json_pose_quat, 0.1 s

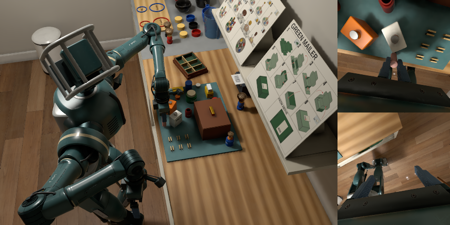R 259 -373 1119, 0 0 -100, 0 -100 0, 110. L 307 181 921, 1 0 -100, 21 -98 0, 19. Base. Camera 430 -1031 2242, -6 68 -73, 100 4 -4
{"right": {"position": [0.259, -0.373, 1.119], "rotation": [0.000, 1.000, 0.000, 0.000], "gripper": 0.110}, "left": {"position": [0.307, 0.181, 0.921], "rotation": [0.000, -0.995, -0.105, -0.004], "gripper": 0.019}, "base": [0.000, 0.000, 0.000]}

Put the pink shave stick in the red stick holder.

{"left": {"position": [0.309, 0.182, 0.958], "gripper": 0.000}}
